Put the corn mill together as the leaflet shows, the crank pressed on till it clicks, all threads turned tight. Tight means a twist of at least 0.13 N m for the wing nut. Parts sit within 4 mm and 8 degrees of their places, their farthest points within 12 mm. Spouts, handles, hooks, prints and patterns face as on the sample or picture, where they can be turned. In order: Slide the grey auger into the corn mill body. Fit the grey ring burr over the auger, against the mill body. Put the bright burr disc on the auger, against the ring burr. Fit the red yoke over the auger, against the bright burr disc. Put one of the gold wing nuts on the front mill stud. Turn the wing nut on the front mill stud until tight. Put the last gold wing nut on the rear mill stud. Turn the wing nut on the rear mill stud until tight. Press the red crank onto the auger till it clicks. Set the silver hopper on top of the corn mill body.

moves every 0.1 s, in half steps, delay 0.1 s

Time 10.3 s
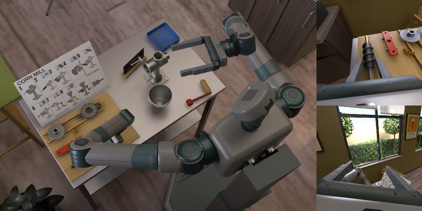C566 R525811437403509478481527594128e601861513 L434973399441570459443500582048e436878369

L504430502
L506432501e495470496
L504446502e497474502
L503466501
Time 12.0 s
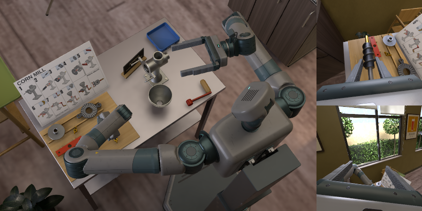C566 R525811437403509478481527594128e601861513 L431954414442581492461481590048e434864349

L497446594548556496500
L502448591546558500500
L506450586543560502500
L510452581541560506500
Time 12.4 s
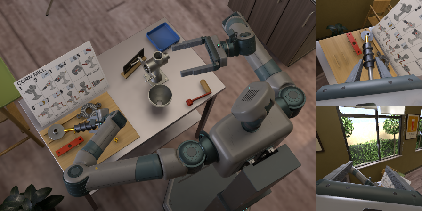C566 R525811437403509478481527594128e601861513 L430947430450580532489457590048e437862332

L513454576537562508500
L518456572535564512500
L522458570535566515500
L524460566531566517500
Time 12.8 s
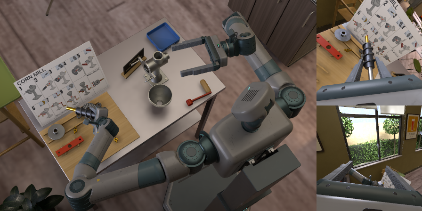C566 R525811437403509478481527594128e601861513 L432942442463570561517441579048e439862324

L525464561530566518500
L528466558528566519500
L529468556526566523500
L532470553524566525500
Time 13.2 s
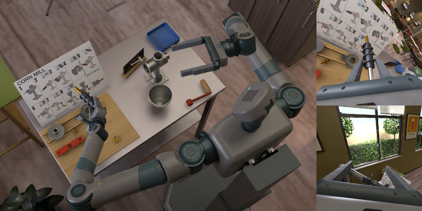C566 R525811437403509478481527594128e601861513 L435937453486555582550432554048e440863321

L532470550521568527500e487506545
L533470548518568526500e486514553
L535474544517570527500e482512566
L537480540513570530500e481510579
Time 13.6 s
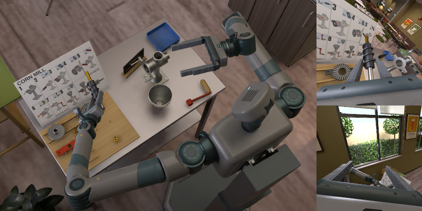C566 R525811437403509478481527594128e601861513 L441933463518544588576437516048e437863330

L537482540515566529500e483510585
L541484538512566528500e484510593
L543492534509566528500e485506605
L545496530507566527500e488502613
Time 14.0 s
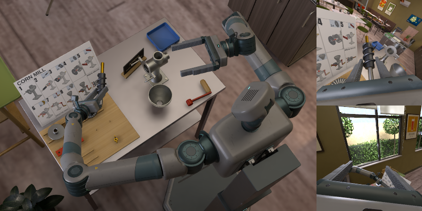C566 R525811437403509478481527594128e601861513 L446932469542543580584448484048e435864341

L547500526503568525500e494500621
L549502522500568524500e500494624
L553508517497566524500e505494630
L558516513493566522500e513494632
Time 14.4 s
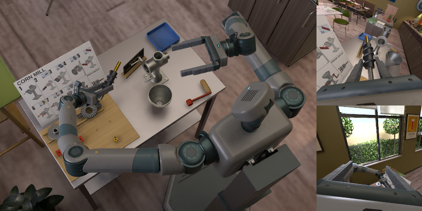C566 R525811437403509478481527594128e601861513 L454933474565553554575462446048e434863365

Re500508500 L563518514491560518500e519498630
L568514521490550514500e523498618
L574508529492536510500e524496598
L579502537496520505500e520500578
